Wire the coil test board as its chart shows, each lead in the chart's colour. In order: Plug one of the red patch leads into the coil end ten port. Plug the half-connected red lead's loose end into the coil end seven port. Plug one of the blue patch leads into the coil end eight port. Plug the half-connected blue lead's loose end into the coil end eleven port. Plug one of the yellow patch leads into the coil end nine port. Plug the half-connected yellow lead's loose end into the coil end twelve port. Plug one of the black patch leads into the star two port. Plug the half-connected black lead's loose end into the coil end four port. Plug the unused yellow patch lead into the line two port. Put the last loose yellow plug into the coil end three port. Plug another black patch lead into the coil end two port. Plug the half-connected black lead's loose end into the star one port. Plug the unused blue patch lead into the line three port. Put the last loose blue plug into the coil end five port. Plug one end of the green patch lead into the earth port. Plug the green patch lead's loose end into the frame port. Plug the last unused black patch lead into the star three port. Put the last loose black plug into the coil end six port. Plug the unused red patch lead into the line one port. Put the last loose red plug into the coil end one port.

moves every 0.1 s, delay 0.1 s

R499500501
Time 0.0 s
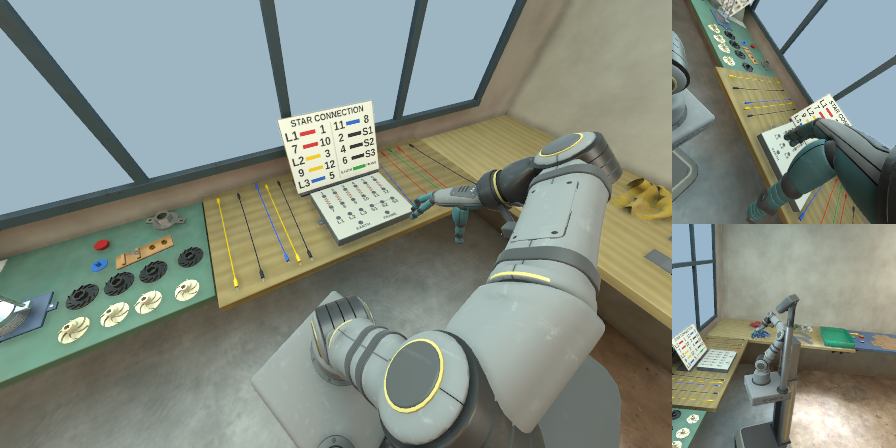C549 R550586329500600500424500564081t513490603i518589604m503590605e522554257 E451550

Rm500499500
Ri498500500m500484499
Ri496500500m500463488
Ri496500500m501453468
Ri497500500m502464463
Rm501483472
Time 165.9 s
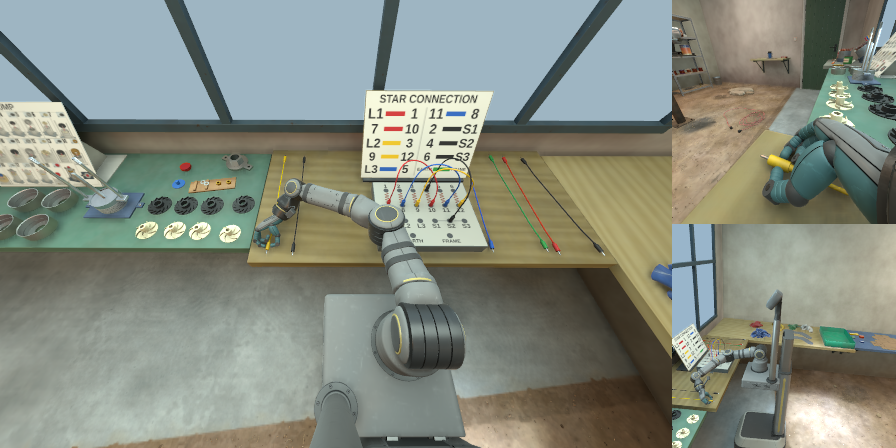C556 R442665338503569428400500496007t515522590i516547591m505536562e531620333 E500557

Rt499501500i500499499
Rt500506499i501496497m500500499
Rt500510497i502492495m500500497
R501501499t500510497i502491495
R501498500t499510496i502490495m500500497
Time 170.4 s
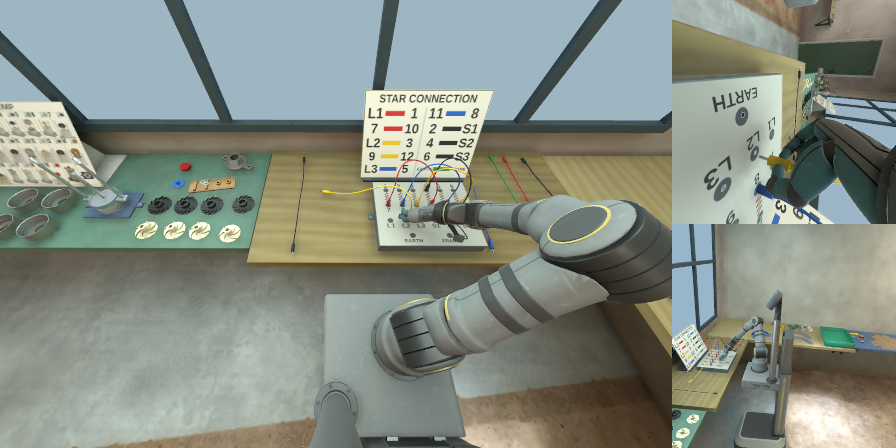C556 R556647362490572569401500485003t515526590i516545592m505538552e574554284 E500557

hold
hold
hold
R499500501
hold
hold
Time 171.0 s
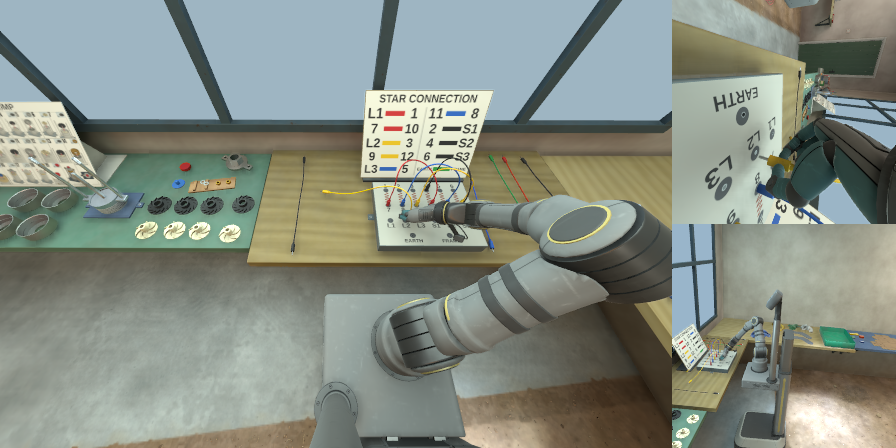C556 R556647362490572569401500485003t515526590i516545592m505538552e574554284 E500557

hold
R498501500
R496503500
R496504501
R497504501
R499503501
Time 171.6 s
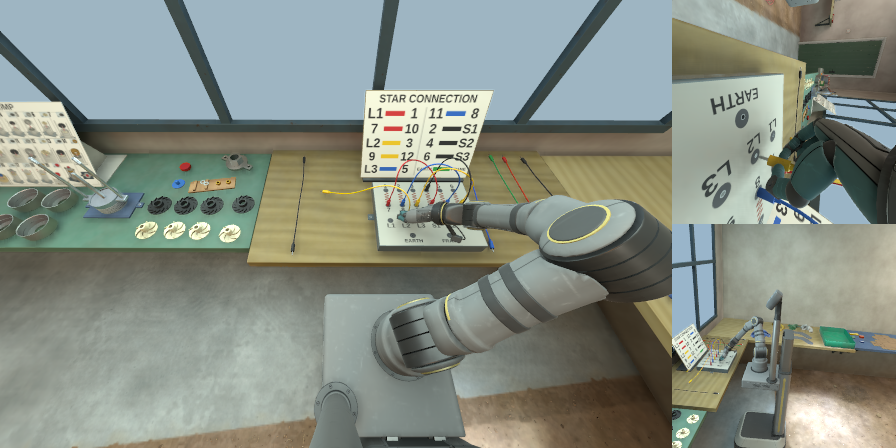C556 R555648362490572569401500485003t515526590i516545592m505538552e574554284 E500557

R499503500
R500504500
R500504500
R501503499
R501502499
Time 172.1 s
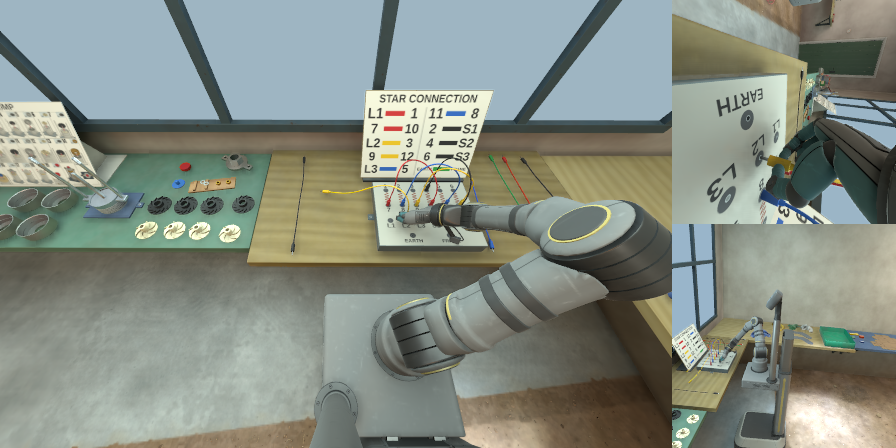C556 R555649362490572569401500485003t515526590i516545592m505538552e575555285 E500557

R501502499
hold
Ri502492495
Rt501505497i502491494
Rt501507496i502490493
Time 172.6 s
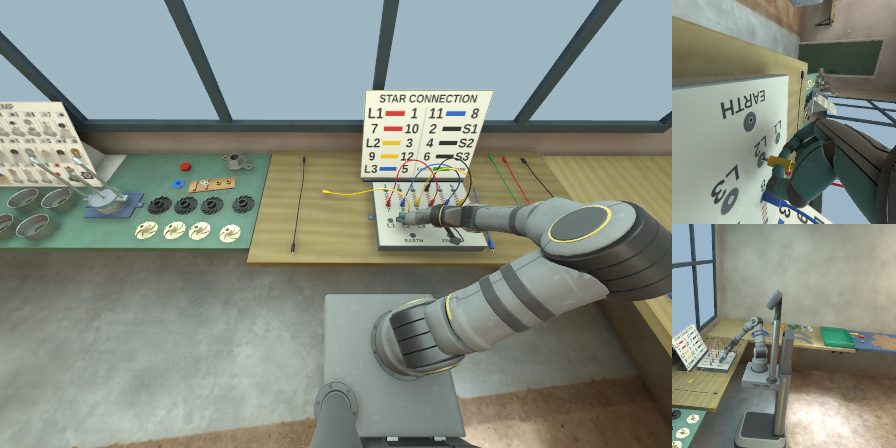C556 R555650362490572569401500485003t515526590i517545592m505538552e576555285 E500557

Rt501509496i502488492
R502503500t502513493i504484488
R503506500t502514493i504484488
R502509500t502516491i504482486
R500511500t502517490i504481485
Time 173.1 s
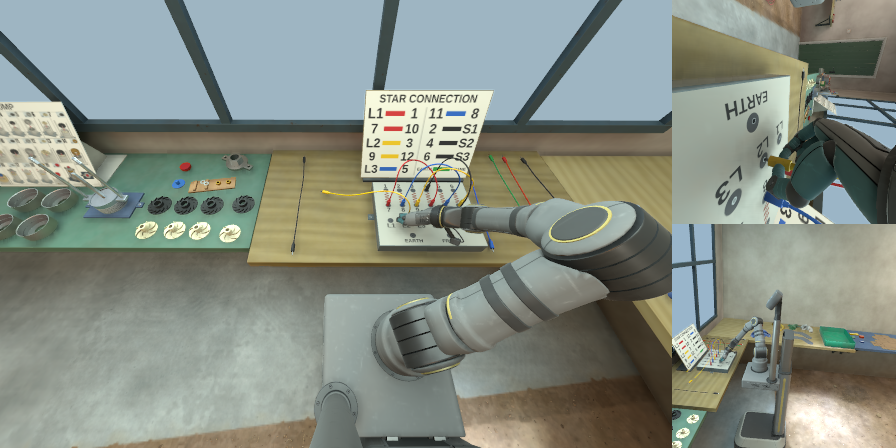C556 R555651361490572569401500485003t515526590i516545592m505538552e576556285 E500557

R501510499i505481485
R503509498
R504507499i505481484
R505505501
R504505503
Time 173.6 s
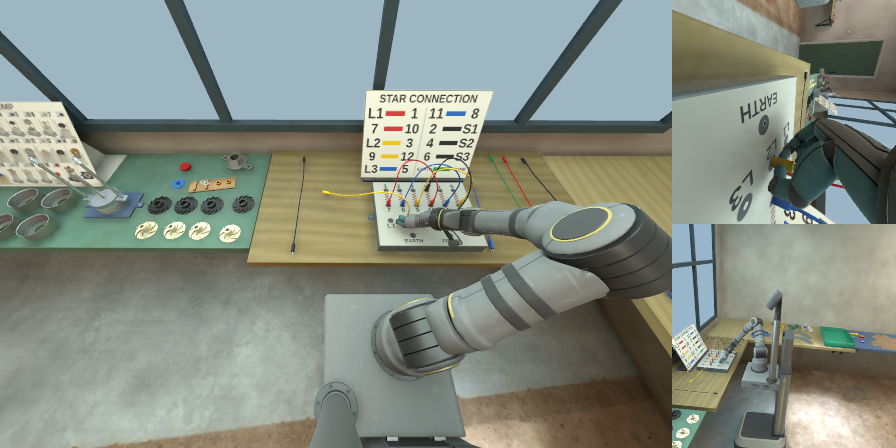C556 R556653361490572569401500485002t513527590i515546593m505538552e578557286 E500557

R502506504
R502507503
R502507501
R502507500
hold
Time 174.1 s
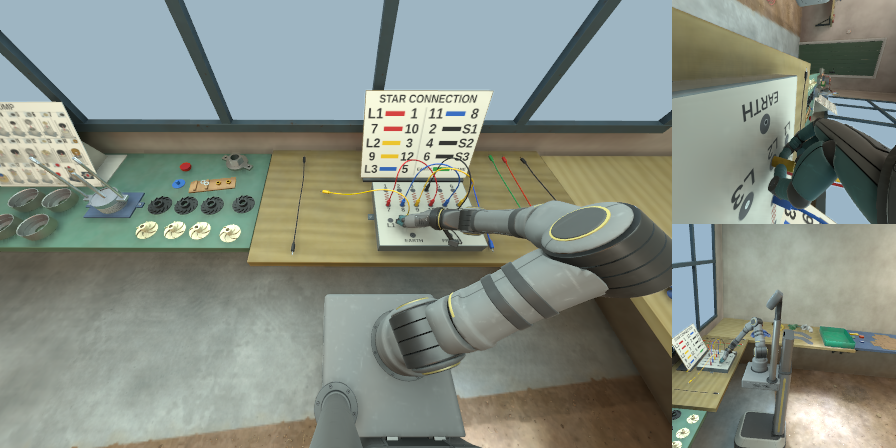C556 R556654362490572569401500485002t513527589i515546592m505538552e579558287 E500557

hold
R502504500
R501501500
R501499501
R502498501
hold
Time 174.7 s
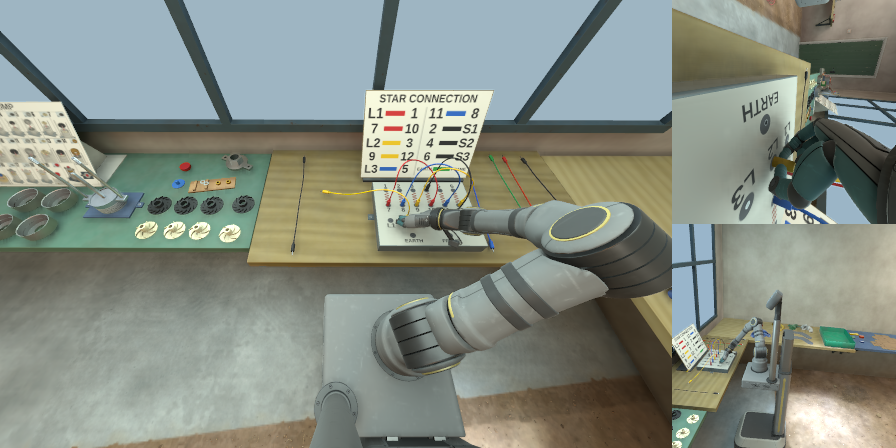C556 R556653361490572569401500485002t513527590i515546593m505538552e578557286 E500557

hold
R502499500
hold
hold
hold
Rt501510495i503487492
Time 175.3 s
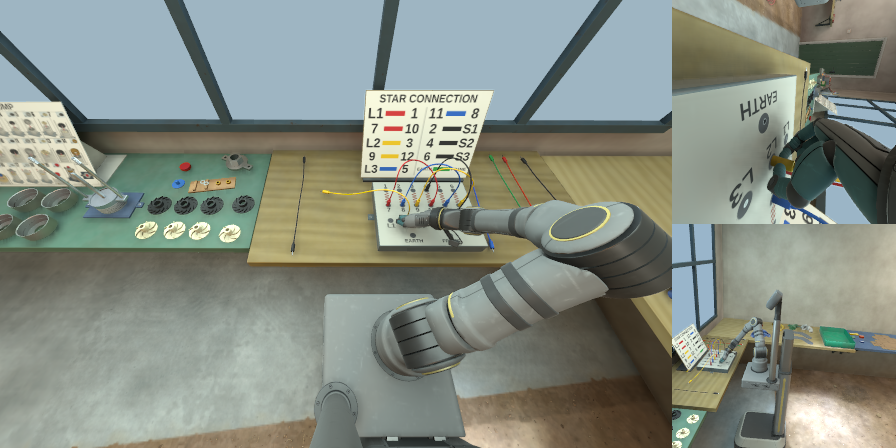C556 R556653361490572569401500485002t514527590i515546593m505538552e578557286 E500557

R502499499t500502499i500497499
R502498499t500499500i500501500
R501498499t500498500i500501500
R501498499t500497500i500502499
R501498498t500497500i500502499
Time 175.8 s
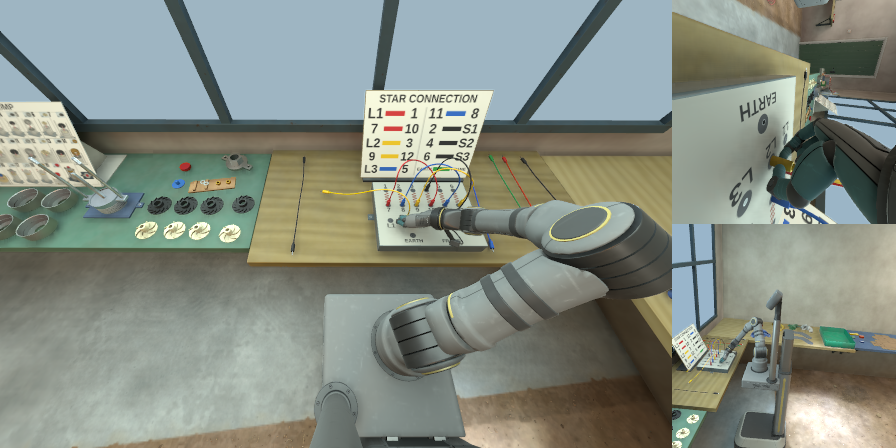C556 R556653361490572569401500485005t514526590i515548594m505538552e577557286 E500557

R501497497t500493500i499510498m500499503
R500495496i499510498m500500505
R500492493t500498500i499507499m500500505
R499488490499501500500m500500505
R495485488497504500500m500499504
